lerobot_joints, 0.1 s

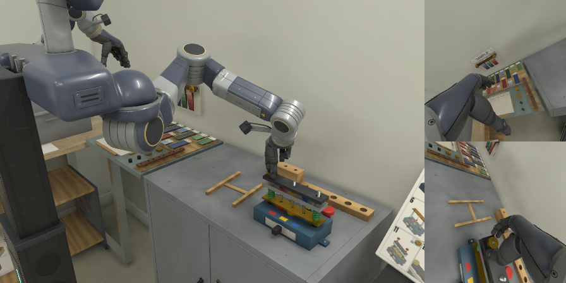R joints -21 104 108 97 -70 -90 -123, 483 -268 1059, 0 0 -100, 69 72 0, 35, tips 16 23 124, 24 73 125, 7 73 125, -10 40 66, -21 39 59. L joints 87 99 -31 118 99 -113 48, 322 331 1303, 0 -1 -100, -97 -26 0, 96, tips 15 12 123, 21 -106 124, 4 -106 125, -13 -107 122, -28 -104 102. Torso joints 668. Base. Camera -254 -840 1555, 60 69 -40, 74 -67 -2
{"right_j1.pos": -21.4, "right_j2.pos": 104.3, "right_j3.pos": 107.9, "right_j4.pos": 97.4, "right_j5.pos": -70.4, "right_j6.pos": -90.0, "right_j7.pos": -123.3, "right_grip.pos": 36, "right_thumb_x.pos": 15.6, "right_thumb_y.pos": 23.2, "right_thumb_z.pos": 123.9, "right_index_x.pos": 23.5, "right_index_y.pos": 73.0, "right_index_z.pos": 124.9, "right_middle_x.pos": 6.6, "right_middle_y.pos": 73.2, "right_middle_z.pos": 124.7, "right_ring_x.pos": -9.7, "right_ring_y.pos": 39.9, "right_ring_z.pos": 65.5, "right_little_x.pos": -21.2, "right_little_y.pos": 38.9, "right_little_z.pos": 59.0, "left_j1.pos": 87.4, "left_j2.pos": 98.6, "left_j3.pos": -30.9, "left_j4.pos": 117.6, "left_j5.pos": 98.6, "left_j6.pos": -112.8, "left_j7.pos": 48.2, "left_grip.pos": 100, "left_thumb_x.pos": 15.0, "left_thumb_y.pos": 12.0, "left_thumb_z.pos": 123.1, "left_index_x.pos": 21.1, "left_index_y.pos": -105.7, "left_index_z.pos": 124.2, "left_middle_x.pos": 4.0, "left_middle_y.pos": -106.2, "left_middle_z.pos": 125.3, "left_ring_x.pos": -12.5, "left_ring_y.pos": -106.9, "left_ring_z.pos": 121.5, "left_little_x.pos": -28.1, "left_little_y.pos": -104.4, "left_little_z.pos": 102.2, "t1.pos": 668.4, "forward.pos": 0.0, "left.pos": 0.0, "turn_left.pos": 0.0}

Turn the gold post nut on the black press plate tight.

{"right_j1.pos": -17.9, "right_j2.pos": 102.7, "right_j3.pos": 107.9, "right_j4.pos": 91.0, "right_j5.pos": -74.6, "right_j6.pos": -96.8, "right_j7.pos": -132.1, "right_grip.pos": 32, "right_thumb_x.pos": 14.6, "right_thumb_y.pos": 20.2, "right_thumb_z.pos": 124.9, "right_index_x.pos": 23.5, "right_index_y.pos": 73.0, "right_index_z.pos": 125.9, "right_middle_x.pos": 6.6, "right_middle_y.pos": 73.2, "right_middle_z.pos": 125.7, "right_ring_x.pos": -9.7, "right_ring_y.pos": 39.9, "right_ring_z.pos": 66.5, "right_little_x.pos": -21.3, "right_little_y.pos": 38.9, "right_little_z.pos": 60.0, "left_j1.pos": 87.4, "left_j2.pos": 98.6, "left_j3.pos": -30.9, "left_j4.pos": 117.7, "left_j5.pos": 98.6, "left_j6.pos": -112.8, "left_j7.pos": 48.2, "left_grip.pos": 100, "left_thumb_x.pos": 15.0, "left_thumb_y.pos": 12.0, "left_thumb_z.pos": 123.1, "left_index_x.pos": 21.1, "left_index_y.pos": -105.7, "left_index_z.pos": 124.2, "left_middle_x.pos": 4.0, "left_middle_y.pos": -106.2, "left_middle_z.pos": 125.3, "left_ring_x.pos": -12.6, "left_ring_y.pos": -106.9, "left_ring_z.pos": 121.5, "left_little_x.pos": -28.2, "left_little_y.pos": -104.4, "left_little_z.pos": 102.2, "t1.pos": 668.6, "forward.pos": 0.0, "left.pos": -0.1, "turn_left.pos": 0.0}
